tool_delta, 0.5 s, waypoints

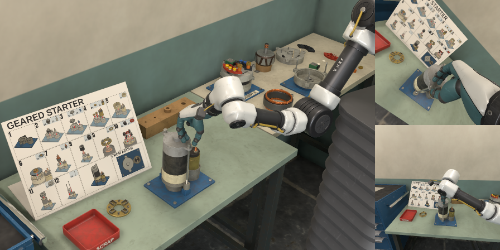R 51 889 1256, 0 100 0, -81 0 59, 17, tips 15 30 125, 23 63 126, 6 63 126, -10 40 66, -22 39 60. Base. Camera 1107, 3 56 83, 100 -5 0

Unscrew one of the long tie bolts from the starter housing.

R499500513500500509499t500500500i500500500m500500500r500500500l500500500 B500500500
